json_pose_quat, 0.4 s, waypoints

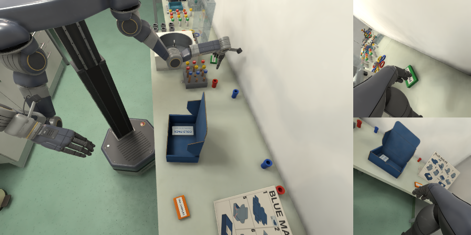R 369 -234 254, 6 6 -100, 70 71 9, 96, tips 15 -12 123, 21 106 124, 4 106 125, -12 107 122, -28 104 102. L 222 742 71, -7 -5 -100, 63 -78 -1, 96, tips 15 12 123, 21 -106 124, 4 -106 125, -13 -106 122, -28 -104 102. Base. Camera 820 -116 838, -44 36 -82, 63 78 0
{"right": {"position": [0.369, -0.234, 0.254], "rotation": [0.015, 0.381, 0.923, 0.040], "gripper": 0.096, "thumb": [0.015, -0.012, 0.123], "index": [0.021, 0.106, 0.124], "middle": [0.004, 0.106, 0.125], "ring": [-0.012, 0.107, 0.122], "little": [-0.028, 0.104, 0.102]}, "left": {"position": [0.222, 0.742, 0.071], "rotation": [0.012, 0.942, 0.333, -0.043], "gripper": 0.096, "thumb": [0.015, 0.012, 0.123], "index": [0.021, -0.106, 0.124], "middle": [0.004, -0.106, 0.125], "ring": [-0.013, -0.106, 0.122], "little": [-0.028, -0.104, 0.102]}, "base": [0.000, 0.000, 0.000]}

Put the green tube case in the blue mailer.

{"right": {"rotation": [0.015, 0.381, 0.923, 0.041], "middle": [0.004, 0.107, 0.125]}, "left": {"position": [0.131, 0.807, 0.038], "rotation": [0.016, 0.942, 0.330, -0.057], "ring": [-0.012, -0.106, 0.122], "little": [-0.028, -0.104, 0.103]}}
